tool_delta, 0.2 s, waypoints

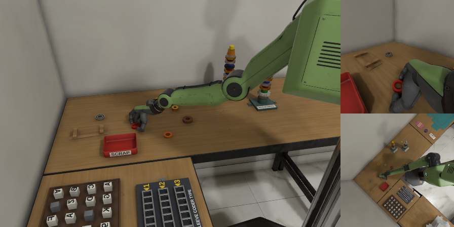R -175 707 937, -42 85 -30, -59 0 81, 27, tips 16 18 107, 16 76 108, 7 44 74, -10 40 67. Base. Camera 704, -1 56 83, 100 2 0

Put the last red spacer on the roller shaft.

R499500500500500501499t500502500i500498500m500500500r500499500
